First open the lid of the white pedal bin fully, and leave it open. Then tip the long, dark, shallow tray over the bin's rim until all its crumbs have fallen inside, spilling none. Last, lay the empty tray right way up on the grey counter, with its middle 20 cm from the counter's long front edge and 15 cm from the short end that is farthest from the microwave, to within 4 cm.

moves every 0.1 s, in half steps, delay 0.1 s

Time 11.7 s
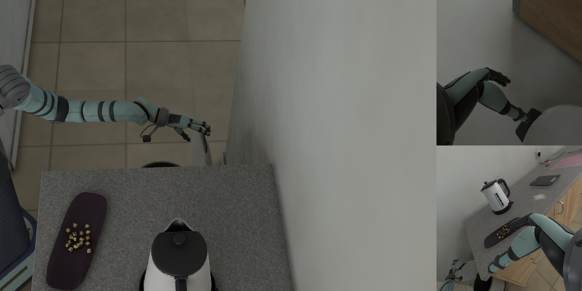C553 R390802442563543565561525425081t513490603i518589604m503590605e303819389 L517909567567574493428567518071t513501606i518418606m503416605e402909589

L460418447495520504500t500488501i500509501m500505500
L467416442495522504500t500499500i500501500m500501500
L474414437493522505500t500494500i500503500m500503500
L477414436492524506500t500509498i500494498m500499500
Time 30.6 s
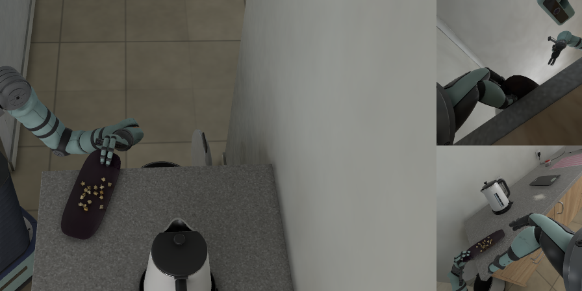C553 R390802442563542565561525425081t513490603i518589604m503590605e303819389 L454851496481504402500600503000t512466603i516454602m501456605e410914560

hold
hold
hold
hold
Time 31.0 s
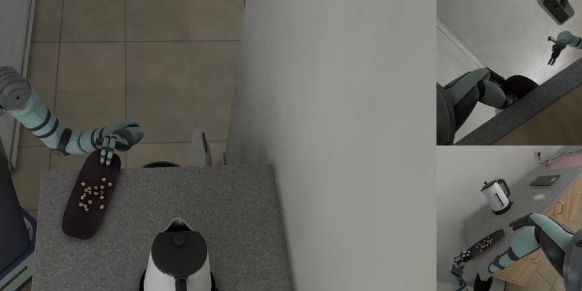C553 R390802442563542565561525425081t513490603i518589604m503590605e303819389 L454851496481504402500600504000t512466603i516454602m501456605e410914560

hold
hold
Lt501478490m503512493
hold
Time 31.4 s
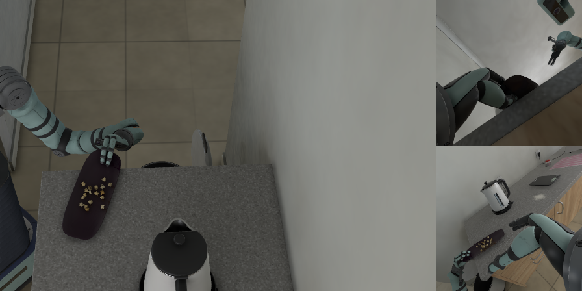C553 R390802442563542565561525425081t513490603i518589604m503590605e303819389 L454851496481504402500600504000t512466603i516454602m501456605e410914560

hold
hold
Lt500478489m499513492
hold
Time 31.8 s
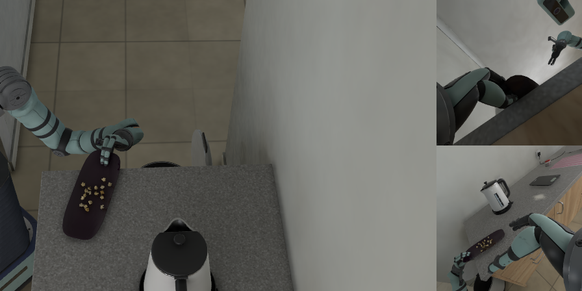C553 R390802442563542565561525425081t513490603i518589604m503590605e303819389 L454851496481504402500600504000t513466604i517455602m506456605e410914560

hold
hold
hold
hold
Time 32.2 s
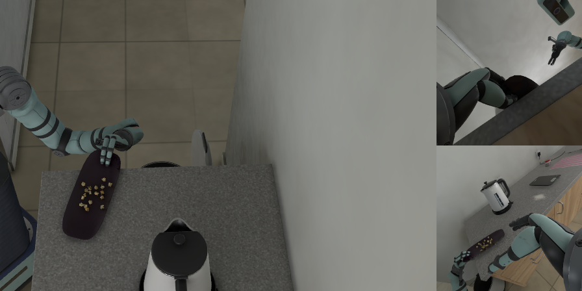C553 R390802442563542565561525425081t513490603i518589604m503590605e303819389 L454851497481504402500600504000t512466603i516454602m502456605e410914560

hold
hold
hold
hold
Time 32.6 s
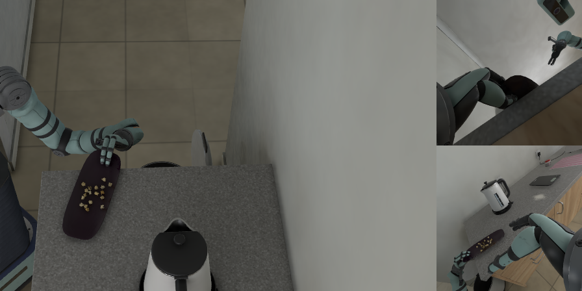C553 R390802442563542565561525425081t513490603i518589604m503590605e303819389 L454851496481504402500600504000t512466603i516454602m502456605e410914560

hold
hold
hold
hold
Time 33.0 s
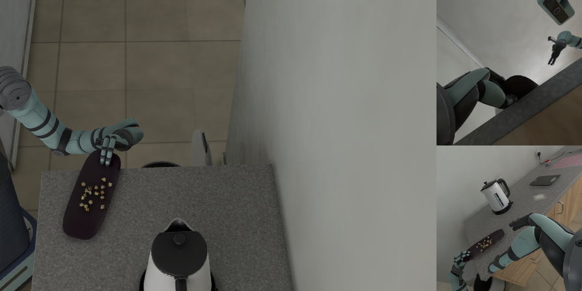C553 R390802442563542565561525425081t513490603i518589604m503590605e303819389 L454851496481504402500600504000t512466603i516454602m502456605e410914560

hold
hold
hold
hold
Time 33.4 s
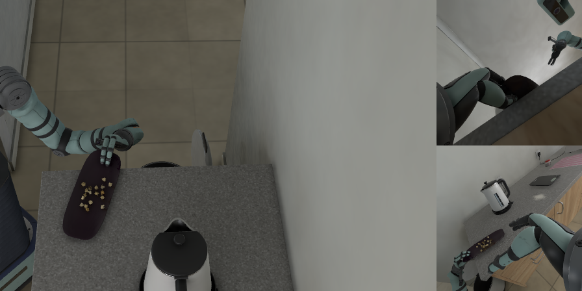C553 R390802442563542565561525425081t513490603i518589604m503590605e303819389 L454851496481504402500600504000t512466603i516454602m502456605e410914560

hold
hold
hold
hold
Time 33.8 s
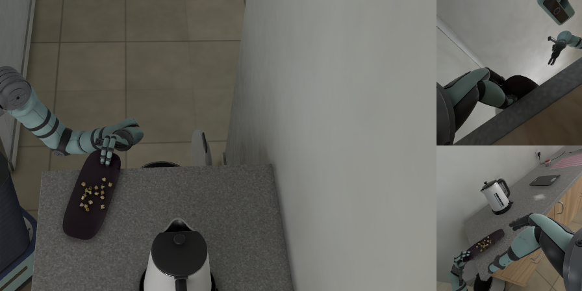C553 R390802442563542565561525425081t513490603i518589604m503590605e303819389 L454851496481504402500600504000t512466603i516454602m502456605e410914560

hold
hold
hold
hold
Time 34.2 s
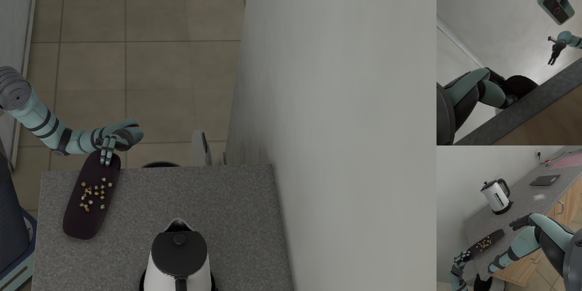C553 R390802442563542565561525425081t513490603i518589604m503590605e303819389 L454851496481504402500600504000t512466603i516454602m502456605e410914560

hold
hold
hold
hold
